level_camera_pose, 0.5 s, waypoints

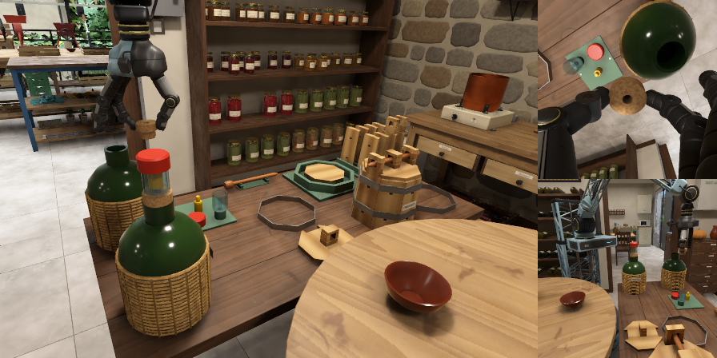R -273 231 749, 1 100 1, -100 1 -2, 40, tips 0 -32 175, 30 95 176, 0 31 177, -30 95 176. Base. Camera 517, 2 44 90, 100 -5 0
R432558437501600501400501498040t500500500i500500500m500500500r500500500 B500500500

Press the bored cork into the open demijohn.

R417557426500600501401500484025t500535484m500446471
